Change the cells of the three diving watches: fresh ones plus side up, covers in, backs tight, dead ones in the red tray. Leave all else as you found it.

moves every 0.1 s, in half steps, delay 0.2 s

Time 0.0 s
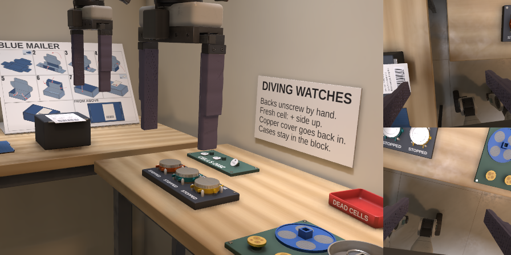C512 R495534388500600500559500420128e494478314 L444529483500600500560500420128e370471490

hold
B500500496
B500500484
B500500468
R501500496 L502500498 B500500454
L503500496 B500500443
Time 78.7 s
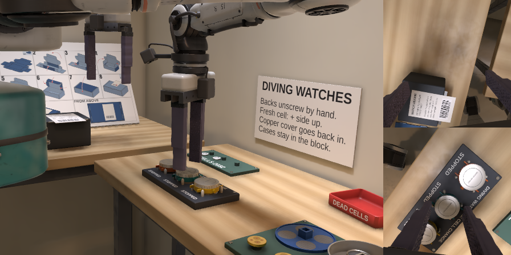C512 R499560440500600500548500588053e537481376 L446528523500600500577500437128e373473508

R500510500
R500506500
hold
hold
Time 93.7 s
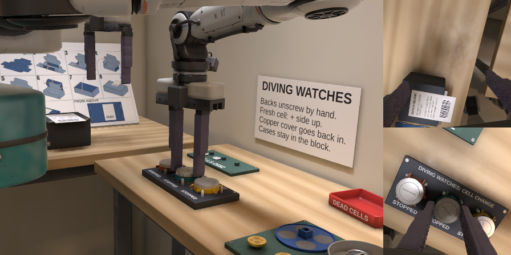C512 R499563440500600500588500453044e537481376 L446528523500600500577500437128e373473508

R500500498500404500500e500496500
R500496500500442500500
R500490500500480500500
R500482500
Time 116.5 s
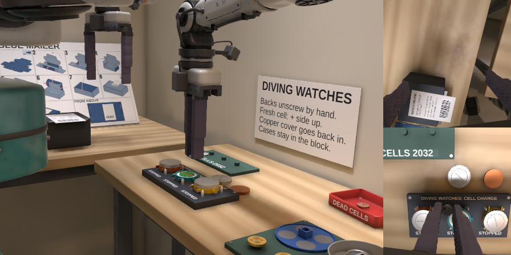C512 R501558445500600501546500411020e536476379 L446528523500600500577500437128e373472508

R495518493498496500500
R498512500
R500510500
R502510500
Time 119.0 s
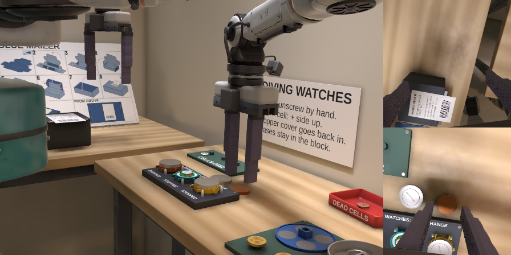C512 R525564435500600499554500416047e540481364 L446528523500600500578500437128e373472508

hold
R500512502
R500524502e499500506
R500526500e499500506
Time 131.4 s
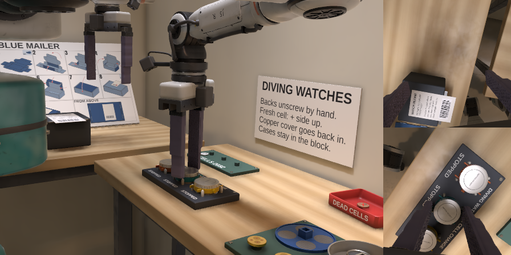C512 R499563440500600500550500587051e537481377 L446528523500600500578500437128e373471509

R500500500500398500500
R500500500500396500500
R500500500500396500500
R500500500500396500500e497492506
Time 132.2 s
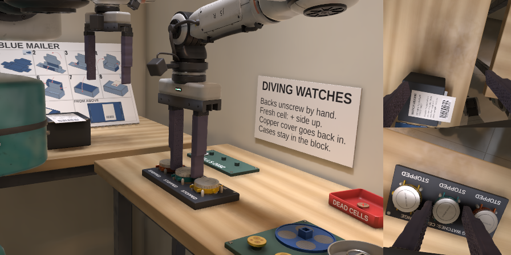C512 R499563440500600500422500562051e537480377 L446528523500600500577500437128e373471509

R500500500500396500500e500494500
R500500500500396500500
R500498502500396500500
R500500502500396500500
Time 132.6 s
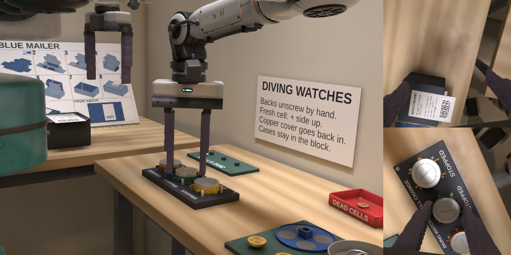C512 R499563440500600500401500488051e537480377 L446528523500600500577500437128e373471509

R500500500500396500500
R500500500500396500500e500494498
R500500500500396500500
R500500500500396500500
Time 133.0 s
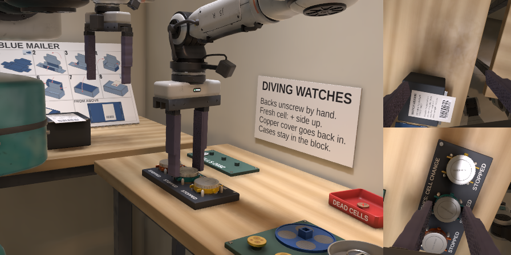C512 R499563440500600500439500421051e537480377 L446528523500600500577500437128e373471509

R500498500500396500500
R500500498498396500500e500494502
R500500500498396500500
R500500500500396500500
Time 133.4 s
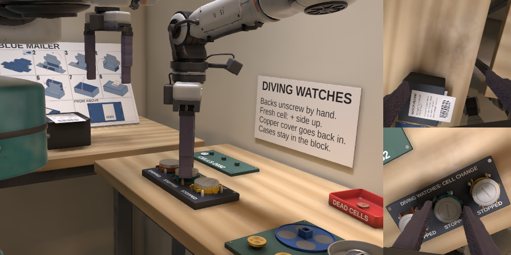C512 R499563440500600500514500401051e537479377 L446528523500600500577500437128e373471509

R500502500500394500500
R500500500500402500460e500496500
R500500500500440500460
R500500500500480500460
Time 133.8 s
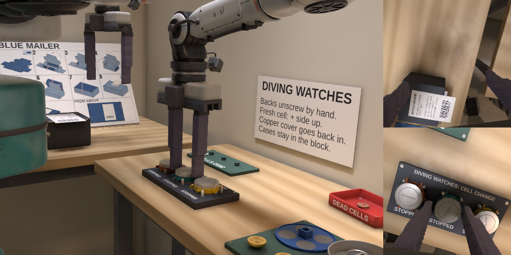C512 R499563440500600500581500441051e537479377 L446528523500600500577500437128e373471509

hold
R498500502500500500490
R498500500500500500490
R498500500500500500490
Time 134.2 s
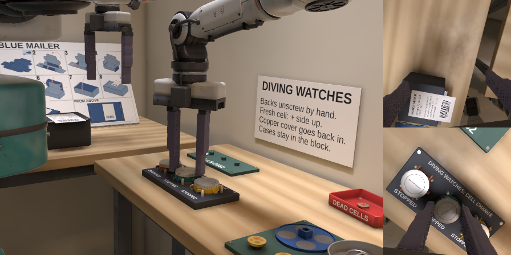C512 R499563440500600500590500456044e537479377 L446528523500600500577500437128e373471509

hold
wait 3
R498500502500544502500
R498500502500588502500
R498500502500604500500
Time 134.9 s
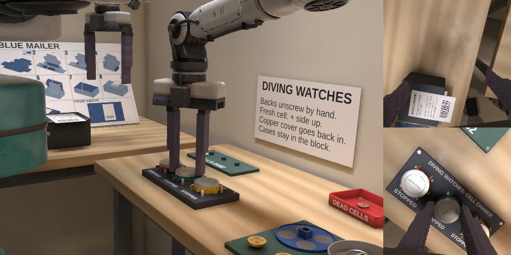C512 R499563440501600500588500452044e537479377 L446528523500600500577500437128e373471509

R498500502502606500500e500500498
R498500502502606500500
R498500502502606502500
R498500502502606502500e500498498
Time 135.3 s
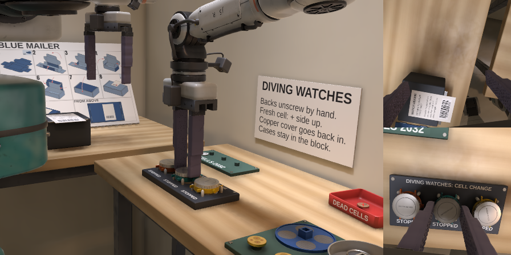C512 R499563440501600500529500404044e537479377 L446528523500600500577500437128e373471509

R498500502502606500500
R498500502500606500500
R498500502500606500500
R498500502502606500500
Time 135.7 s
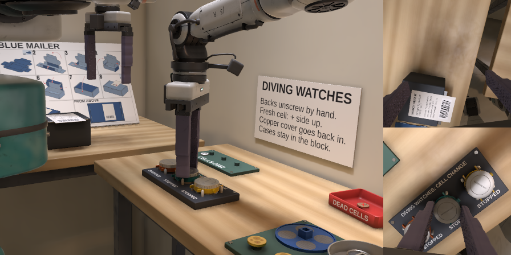C512 R499563440501600500452500412044e537479377 L446528523500600500577500437128e373471509

R498500502502606500500e500502498
R498500502502606500500
R498500502502606500500
R498500502502606500500e500498500
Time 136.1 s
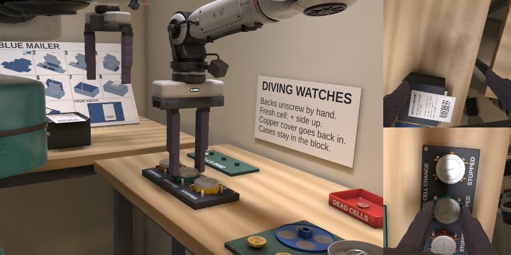C512 R499563440501600500404500473044e537480377 L446528523500600500578500437128e373471509

R498500502502606502500
R498500502502606502500
R498500502500606500500
R498500502500606500500
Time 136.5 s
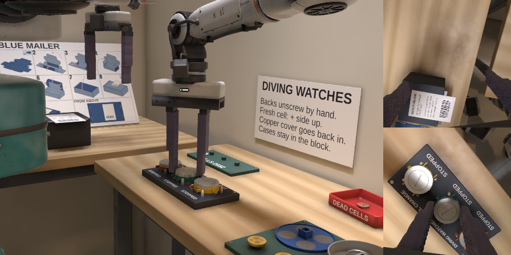C512 R499563440500600500413500550044e537480377 L446528523500600500577500437128e373471509

R498500502502606500500e500498498
R498500502502606500500
R498500502500606502500
R498500502500606502500
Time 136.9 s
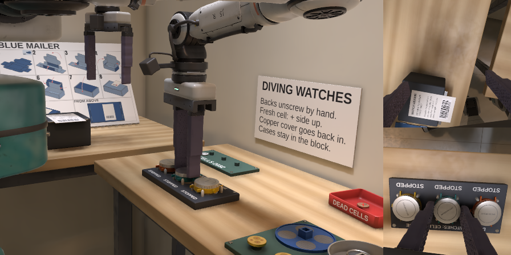C512 R499563440501600500475500597044e537481377 L446529523500600500578500437128e373471509

R498500502502598500510
R498500502502562500507
hold
hold
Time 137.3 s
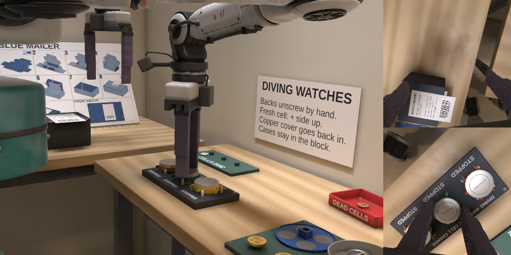C512 R499563440501600500545500589044e537482377 L446528523500600500577500437128e373471509

R500500500500494500500
R502500500500458500500e500494500
R502500500500420500500
R500500500500402500500
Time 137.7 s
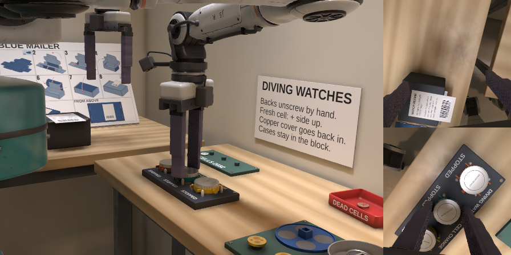C512 R499563440500600500544500590051e537481377 L446528523500600500577500437128e373471509

R500500500498398500500
R500500500500398500500e500492500
R500500500500400500500
R500500498500400500500
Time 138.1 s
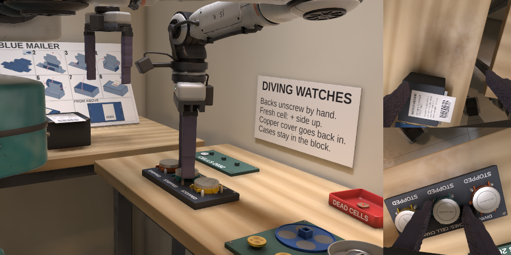C512 R499563440500600500472500596051e537481377 L446528523500600500577500437128e373471509

R500500500500398500500
R500500500500398500500
R500500500500398500500e500494500
R500500500500400500500
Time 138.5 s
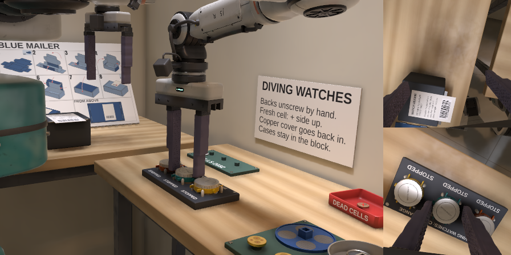C512 R499563440500600500413500549051e537481377 L446528523500600500577500437128e373471509

R500500500500400500500
R500500500500398500500
R500500500500398500500
R500500500500400500500e500494500
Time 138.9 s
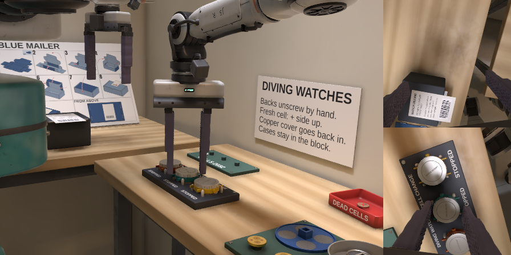C512 R499563440500600500403500474051e537480377 L446528523500600500577500437128e373471509

R500500500500400500500
R500498502500398500500
R500500500500398500500
R500500500500400500500
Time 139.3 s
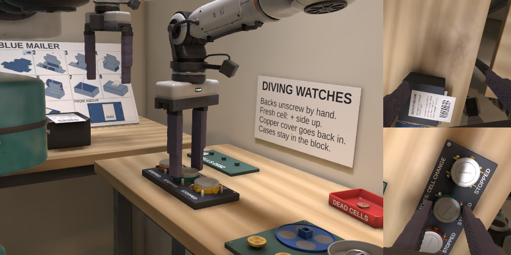C512 R499563440500600500449500414051e537480377 L446528523500600500578500437128e373471509

R500500500498400500500e500494502
R500500500498398500500
R500500500500398500500
R500500500500400500500
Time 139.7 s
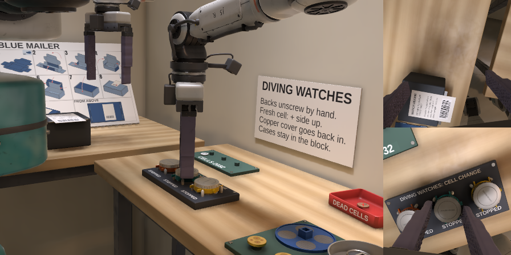C512 R499563440500600500523500403051e537479377 L446528523500600500578500437128e373471509

R500500500500406500460
R500500500500442500460
R500500500500480500460
hold
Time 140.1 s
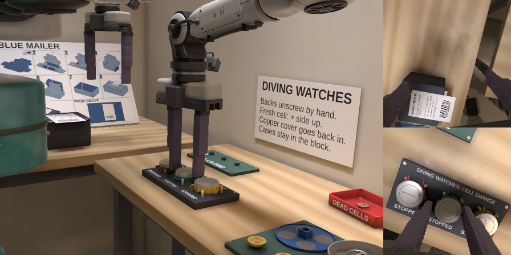C512 R499563440500600500581500441051e537480377 L446528523500600500577500437128e373471509

R498500502500500500490
R498500500500500500490
R498500500500500500490e500492500
hold
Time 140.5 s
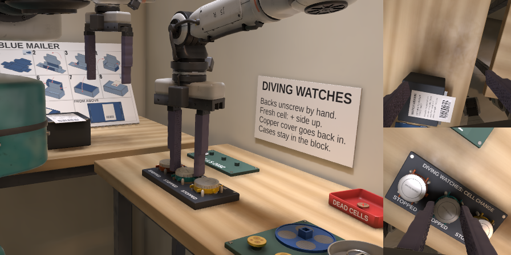C512 R499563440500600500583500444044e537479377 L446528523500600500577500437128e373471509

hold
hold
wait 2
R498500502500546502500
R498500502500592502500
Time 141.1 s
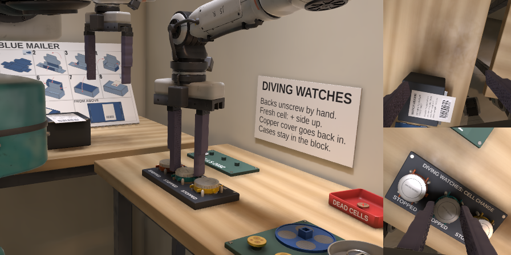C512 R499563440501600500583500445044e537478377 L446528523500600500577500437128e373471509

R498500502500608500500
R498500502502610500500e500500498
R498500502502610500500
R498500502502610502500
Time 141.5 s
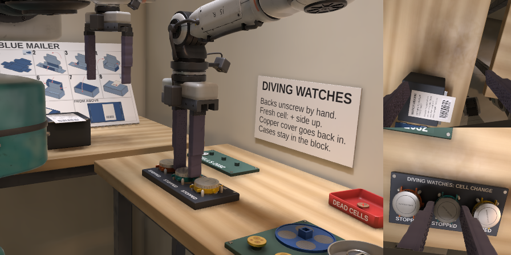C512 R499563440501600499533499406044e537479377 L446528523500600500577500437128e373471509

R498500502502610502500
R498500502502610500500e500498500
R498500502500610500500
R498500502500610500500
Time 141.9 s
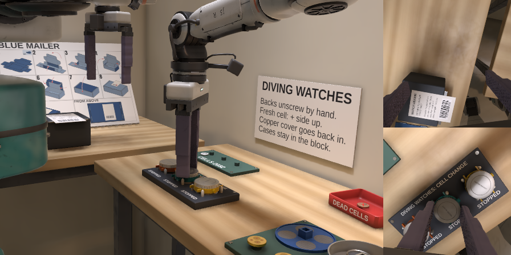C512 R499563440500600500453500412044e537479377 L446528523500600500577500437128e373471509

R498500502502610500500
R498500502502610500500e500502498
R498500502502610502500
R498500502502608500500
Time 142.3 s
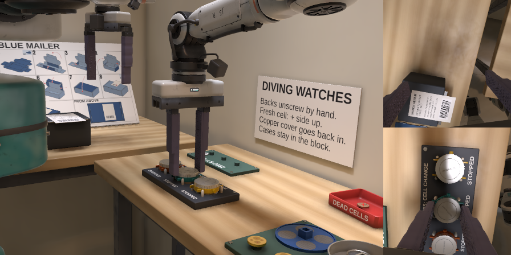C512 R499563440501600500403501475044e537480377 L446528523500600500577500437128e373471509

R498500502500610500500e500498502
R498500502500610500500
R498500502502610500500
R498500502502610500500
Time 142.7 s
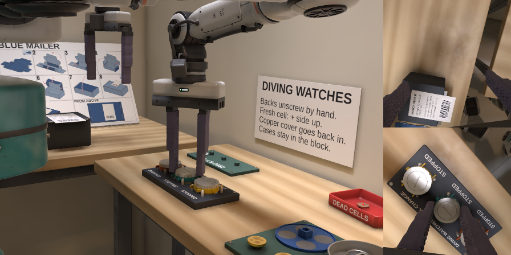C512 R499563440500600499416501554044e537480377 L446528523500600500577500437128e373471509

R498500502502610502500e500500498
R498500502502610502500
R498500502500610500500
R498500502500604500500
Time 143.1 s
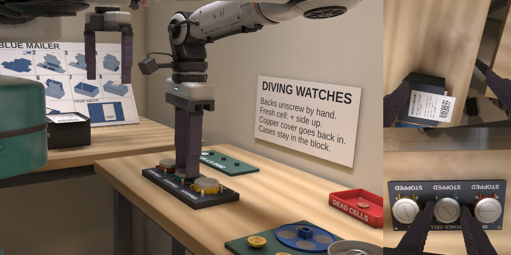C512 R499563440500600500482500598044e537481377 L446528523500600500577500437128e373471509

R500500502500566500500
R502500500500524500500
hold
hold
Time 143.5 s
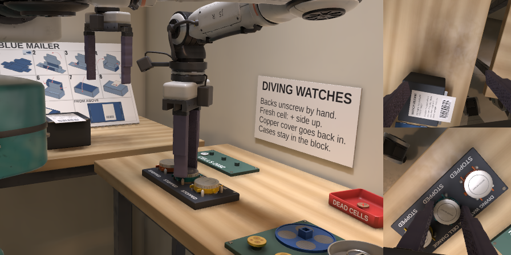C512 R499563440500600500539500592045e537481377 L446528523500600500578500437128e373471509

R500500500500502500510
R500500500500502500509
hold
hold
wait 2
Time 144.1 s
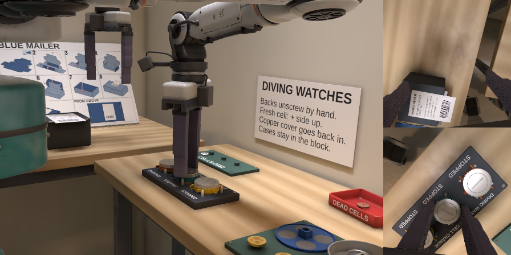C512 R499563440500600500540500592053e537481377 L446528523500600500577500437128e373471509

hold
hold
R500482502
R494468509500502500500
R480472531500504500500
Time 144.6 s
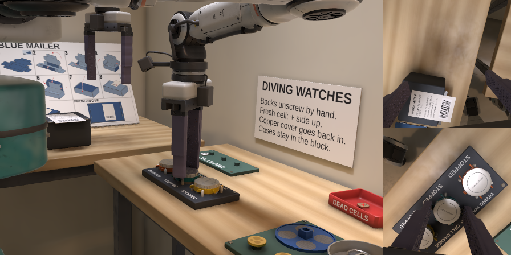C512 R499562440500600500540500592053e537481377 L446528523500600500577500437128e373471509

R470484554500504500500
R468494555500504500500e478490557
R472502546500504500500
R482504531502504500500
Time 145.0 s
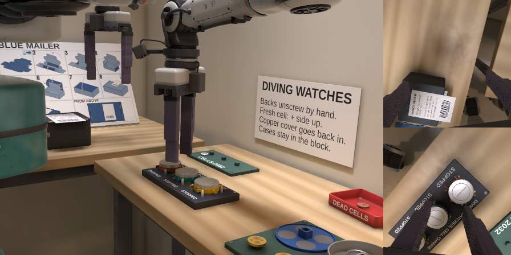C512 R493558449500600499543500590053e534479387 L446528523500600500578500437128e373471509

R489506518
R494508509
R497508504500500500500
hold
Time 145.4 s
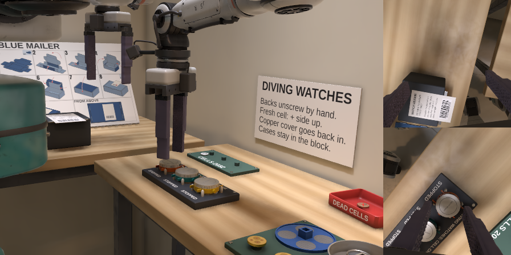C512 R490559454500600500545500589053e531479392 L446528523500600500577500437128e373471509

hold
hold
R502506500
R502512500
R502514500
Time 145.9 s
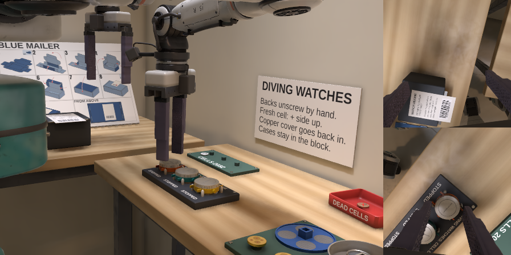C512 R490560454500600500545500589053e531480392 L446528523500600500577500437128e373471509

R500514500
R498512500
R500508500
hold
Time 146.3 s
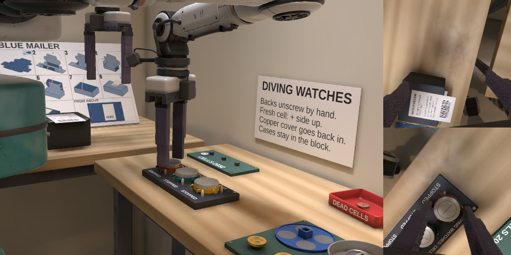C512 R491563454500600500545500589053e531481392 L446528523500600500577500437128e373471509

hold
R500500500500500500460
R500500500500500500460
R500500500500500500460
hold
R500500500500500500490
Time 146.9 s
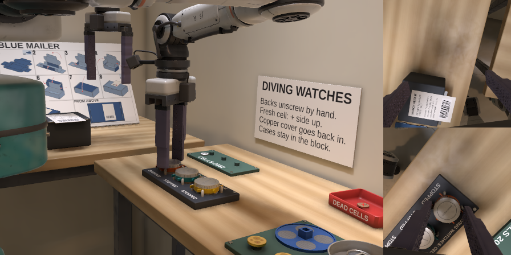C512 R491563454500600500545500589048e531482392 L446528523500600500578500437128e373471509

R500500500500500500490
R500500500500500500490
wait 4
R500500500500454500500
R500500500500408500500
R500500500500392500500
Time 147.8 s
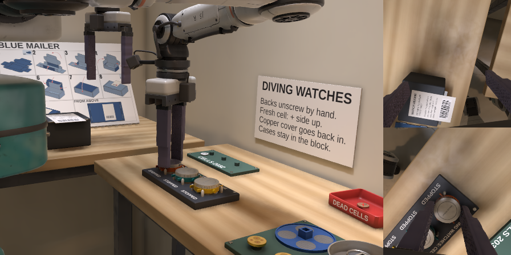C512 R491563454500600500532500595044e531482392 L446528523500600500577500437128e373471509

R498500500500390500500
R498500498500390500500
R500500498500392500500e500496500
R500500500500392500500
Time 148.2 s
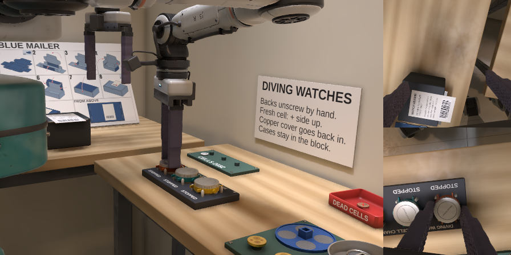C512 R491563454500600500452500588044e531482392 L446528523500600500577500437128e373471509

R500500500500392500500
R500500498500392500500
R500500498500390500500
R500500498498390500500
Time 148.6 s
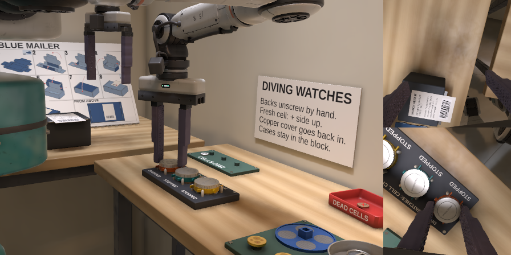C512 R490563454500600500403500525044e531482392 L446529523500600500578500437128e373471509

R502500498498392500500e497494504
R500500498500392500500
R500500498500392500500
R500500500498392500500
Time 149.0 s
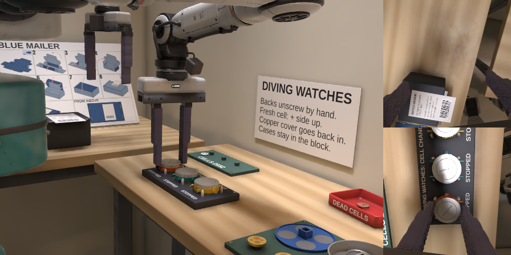C512 R491563454500600500416500445044e531481392 L446528523500600500578500437128e373471509

R500500500498390500500
R502500500500390500500
R502500500500392500500e500494500 Le500502500
R502500500500392500500
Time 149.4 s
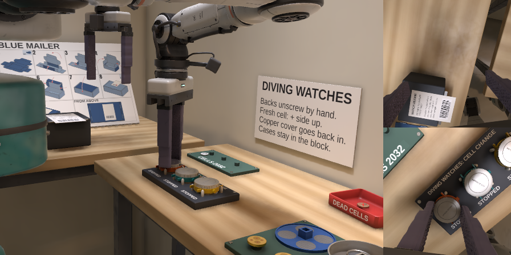C512 R490563454500600500484500401044e531482392 L446528523500600500577500437128e373471509

R500500500500392500500
R500500500500392500500
R500500500500390498500
R500500500500390498500
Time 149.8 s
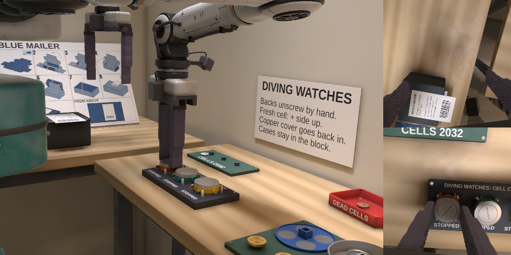C512 R491563454500600500562500421044e531481392 L446528523500600500577500437128e373471509

R500500500500392500500
R500500500498392500500e500494500
R500500500500398500510
R500500500500438500507
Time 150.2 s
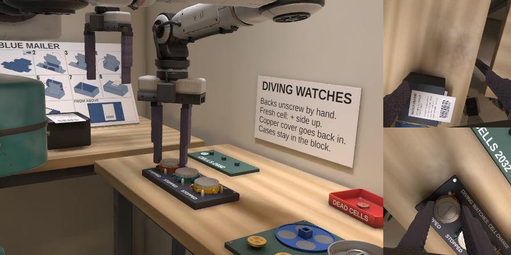C512 R491563454500600500600500493044e531481392 L446528523500600500577500437128e373471509

R500500500500478500500
hold
R500500500500508500500
R500500500500544500500
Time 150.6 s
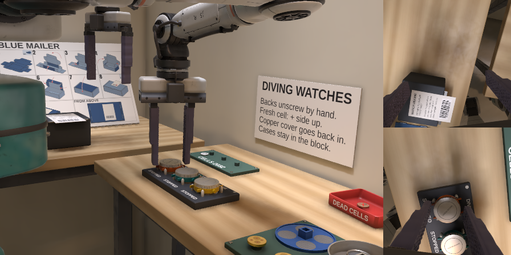C512 R491563454500600500598500521054e531481392 L446528523500600500577500437128e373471509

R500500500500580500500
R500500500500596500500
R500500500500600500500e500496500
R500500500500600500500
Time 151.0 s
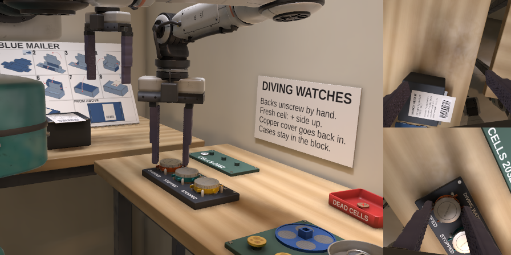C512 R491563454500600500596500471051e531481392 L446528523500600500577500437128e373471509

R500500500500600500500
R500500500500600500500
R500500500500600500500
R500500500500600500500e500498500
